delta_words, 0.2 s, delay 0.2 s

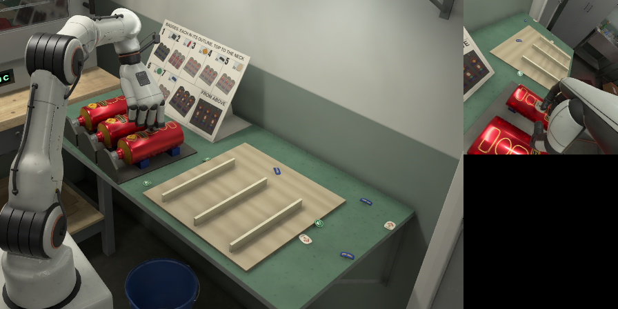R -205 837 1424, -16 97 19, 64 25 -73, 16, tips 24 40 155, 24 94 157, 9 62 105, -14 57 94, -30 56 85. Base. Camera 949, 4 55 84, 100 -7 0

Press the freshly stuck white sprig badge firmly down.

R right 2 down 8 near 2 tipaway 0t500500500m500500499r500500499l500500500
